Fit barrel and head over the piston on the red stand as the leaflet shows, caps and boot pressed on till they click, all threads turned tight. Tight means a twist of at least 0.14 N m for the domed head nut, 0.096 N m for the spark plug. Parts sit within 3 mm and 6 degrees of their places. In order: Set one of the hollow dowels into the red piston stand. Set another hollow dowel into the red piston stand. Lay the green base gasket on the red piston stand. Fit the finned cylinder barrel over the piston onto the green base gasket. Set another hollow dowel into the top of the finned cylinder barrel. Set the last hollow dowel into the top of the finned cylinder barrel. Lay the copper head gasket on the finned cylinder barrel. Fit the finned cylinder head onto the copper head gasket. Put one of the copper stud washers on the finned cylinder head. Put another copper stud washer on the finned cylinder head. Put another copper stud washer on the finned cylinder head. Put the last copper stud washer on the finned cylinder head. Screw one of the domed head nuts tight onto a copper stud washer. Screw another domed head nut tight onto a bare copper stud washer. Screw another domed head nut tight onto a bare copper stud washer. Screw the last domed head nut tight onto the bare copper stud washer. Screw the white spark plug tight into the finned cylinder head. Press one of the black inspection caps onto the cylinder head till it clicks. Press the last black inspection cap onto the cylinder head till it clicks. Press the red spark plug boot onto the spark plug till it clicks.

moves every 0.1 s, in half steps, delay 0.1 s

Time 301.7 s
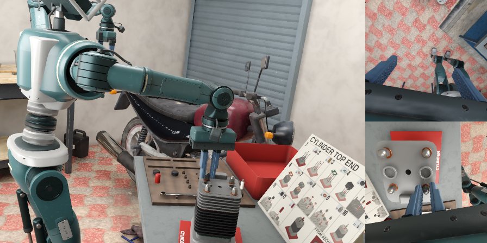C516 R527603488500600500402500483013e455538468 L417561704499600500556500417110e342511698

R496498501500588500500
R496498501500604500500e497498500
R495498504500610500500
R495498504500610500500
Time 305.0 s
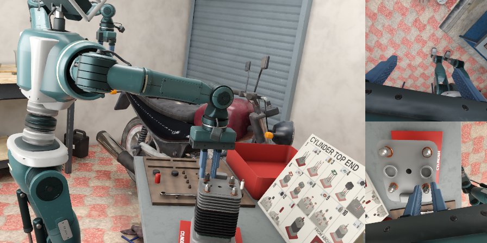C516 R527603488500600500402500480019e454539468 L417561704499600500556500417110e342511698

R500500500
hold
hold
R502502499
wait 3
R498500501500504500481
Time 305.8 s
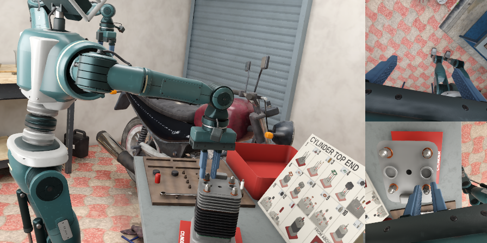C516 R527603487500600500402500480019e455539468 L417561704500600500556500417110e342511698

R498500501500514500500
R498500501500550500500
R496500501500588500500
R496500501500606500500
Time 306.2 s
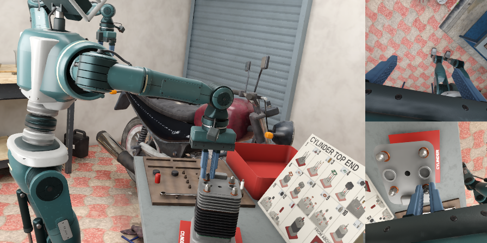C516 R527603488500600499400500507013e454538468 L417561704499600500556500417110e342511698

R496500501502610499500e497498500
R497500502502610499500
R497500502500610500500
R498500504500610500500
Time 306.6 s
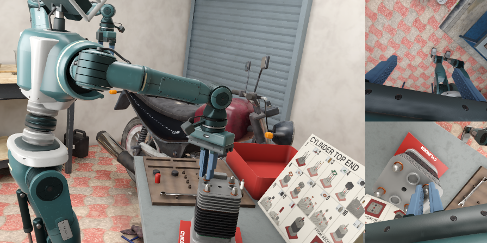C516 R526603488500600500437500578012e454536468 L417560704500600500556500417110e342511698

R498500504500608500500e500500500
R498500504500608500500
R500500503500600500500
R500500503500564500500
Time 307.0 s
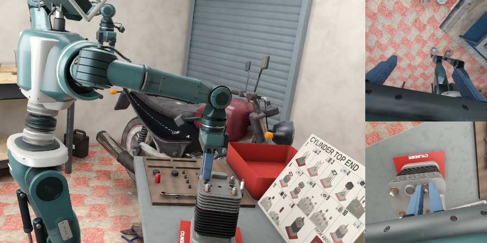C516 R526603489500600499504501600012e454536469 L417561704499600500556500417110e342511698

hold
hold
hold
R499500498500454500510
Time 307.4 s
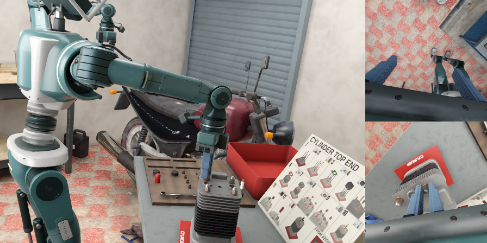C516 R526603489500600499532501595012e454535469 L417561704499600500556500417110e342511698

R498500497500408500507
R500498497500392500500e498512497
R502498496500390500500
R502502496500388500500
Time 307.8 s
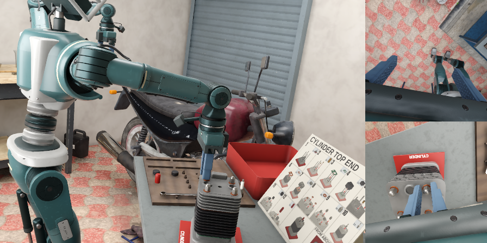C516 R526603489500600500468500595019e454537468 L417560704500600500556500417110e342511698

R502502496500388500500
R503500498500388500500
R503500498498390501500e504510499
R504500499498390501500
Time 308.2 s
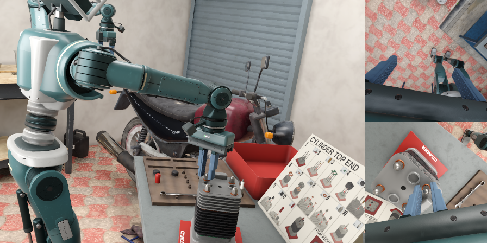C516 R526603488500600500408500539019e454538468 L417561704500600500556500417110e342511698

R504500499500396500500
R502500499500434500500
hold
hold
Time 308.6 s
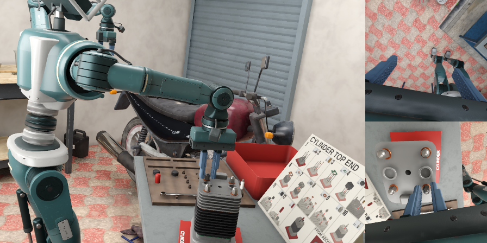C516 R527603488500600500402500480019e455538468 L417561704500600500556500417110e342511698

R500500500500500500500
hold
R500500500500500500481
R500500500500504500500
R500500500500514500500
R497500500500552500500e500502500
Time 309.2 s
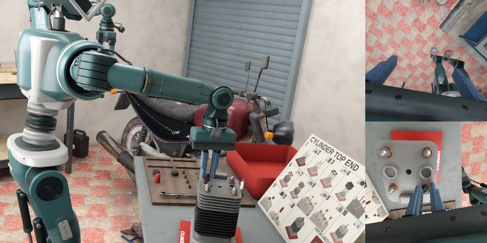C516 R527603488500600500402500482013e455538468 L417561704499600500556500417110e342511698

R496500501500590500500
R496500501500604500500
R497500502500608500500e497496500
R497500502500608500500
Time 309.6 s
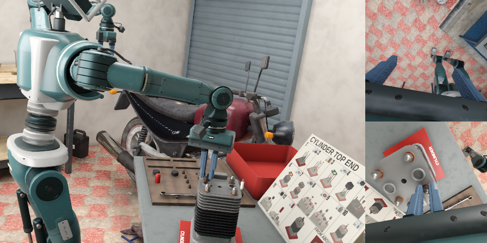C516 R526603488500600499407500537012e454537468 L417560704499600500556500417110e342511698

R497500502502608499500
R498500504502608499500e498494501
R498500504500608500500
R498500504500610500500e500500500
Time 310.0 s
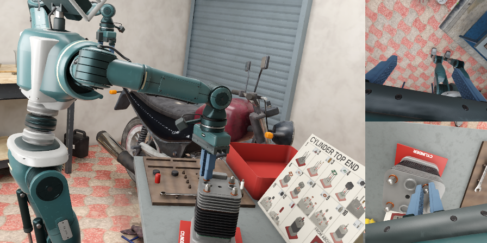C516 R526603488500600500474500596012e454536469 L417561704499600500556500417110e342511698

R500500503500602500500
R500500503500562500500
R500500500500522500500
hold
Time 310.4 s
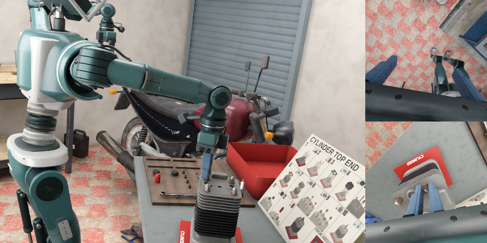C516 R526603489500600500532500595012e454536469 L417560704499600500556500417110e342511698

hold
R499500498500452500510
R498500497500406500507
R500500497500392500500
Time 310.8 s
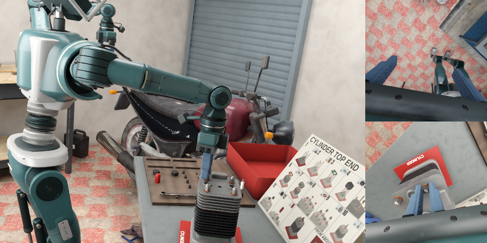C516 R526603489500600500508500600022e454535469 L417561704499600500556500417110e342511698

R502500496500390500500e502508499
R502500496500390500500
R503500498498390501500
R503500498498390501500e504510499
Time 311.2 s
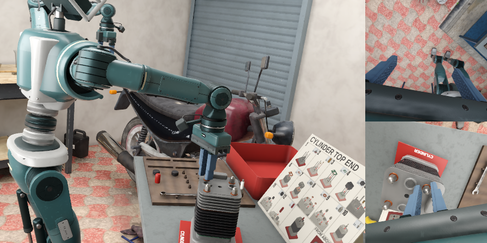C516 R526603488500600500432500573019e454537469 L417560704500600500556500417110e342511698

R503500498500388500500
R503500498500388500500
R503500500500398500500
R503500500500438500500e502508499
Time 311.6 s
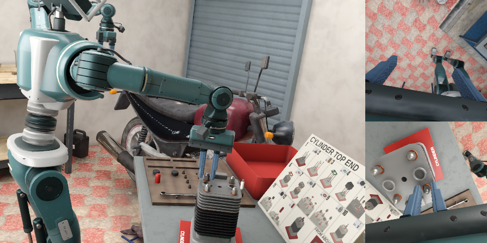C516 R527603488500600500400500499019e455538468 L417560704500600500556500417110e342511698

R502500499500478500500
R500500500
hold
hold
hold
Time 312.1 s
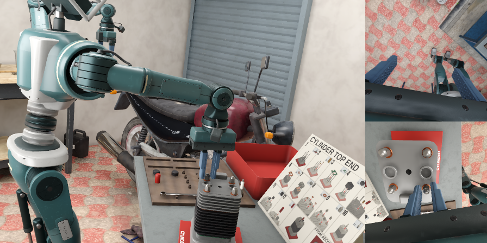C516 R527603488500600500402500480019e455539468 L417561704500600500556500417110e342511698

R500500500500504500481
R500500500500512500500
R497500500500542500500
R497500500500572500500
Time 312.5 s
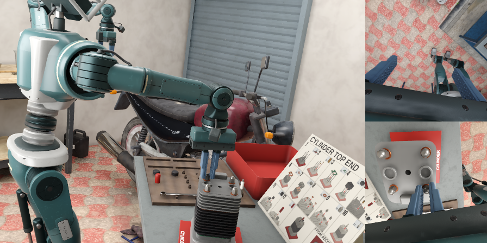C516 R527603488500600500400500495013e455538468 L417561704499600500556500417110e342511698

R496500501500584500500
R496500501500582500500e497498500
R497500500500550500500
R497500500500518500500
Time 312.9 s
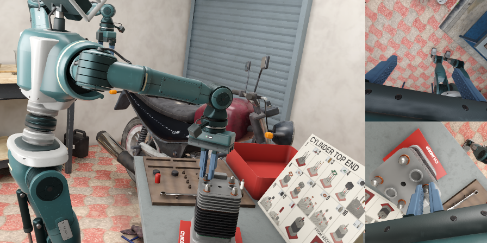C516 R526603488500600499412500547012e454538468 L417561704499600500556500417110e342511698

hold
hold
R500500500500498500510
R500500500500498500507
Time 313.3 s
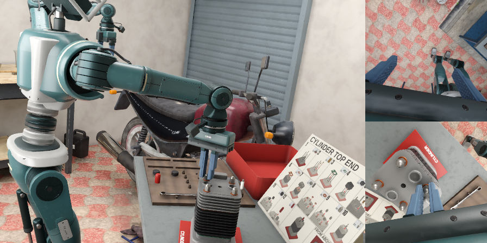C516 R526603488500600499412500548017e454538468 L417561704499600500556500417110e342511698

R500500500
hold
hold
R501500504
R503500508
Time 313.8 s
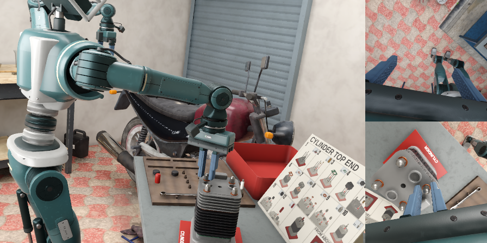C516 R526603488500600499412500548019e454538468 L417560704500600500556500417110e342511698

R505500506500498500500
hold
hold
hold
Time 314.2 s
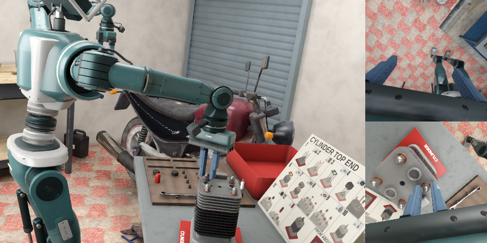C516 R527603489500600499412500547019e455538469 L417560704500600500556500417110e342511698

R500500500500504500481
R500500500500512500500
R500500500500540500500
R500500500500566500500
R500500500500578500500
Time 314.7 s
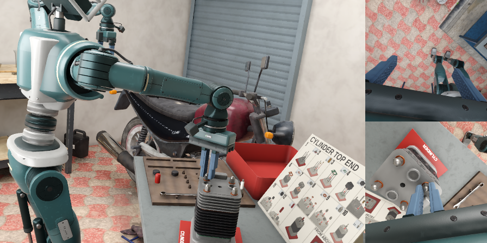C516 R527603489500600499424500565013e455537469 L417560704499600500556500417110e342511698

R500500500502580499500e500500500
R500500500502582499500
R500500500500576500500
R500500500500490500500
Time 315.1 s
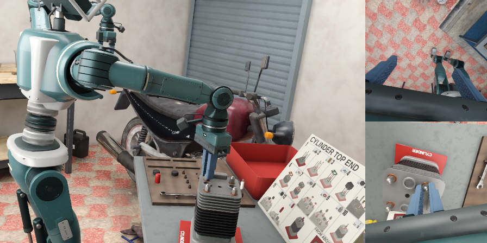C516 R527603489500600500473500596013e455536469 L417560704500600500556500417110e342511698

hold
hold
hold
hold
R500500500500510500500
